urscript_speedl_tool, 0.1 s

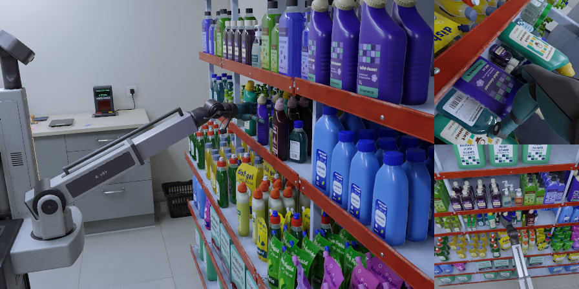R 183 399 1786, 96 21 -18, 18 6 98, 93, tips 15 -19 117, 21 115 112, 4 116 116, -13 115 114, -29 112 91. Base. Camera 832, -1 27 96, 100 4 0

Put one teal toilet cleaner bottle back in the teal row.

speedl(in_tool([-0.025, 0.003, -0.012, -0.21, -0.01, 0.15]), a=5)
rq_move(0)
set_thumb([0.000, -0.020, -0.012])
set_index([0.005, 0.010, -0.009])
set_middle([0.000, 0.021, -0.018])
set_ring([0.000, 0.000, 0.000])
set_little([0.000, 0.000, 0.000])
set_base([0.000, 0.000, 0.00])
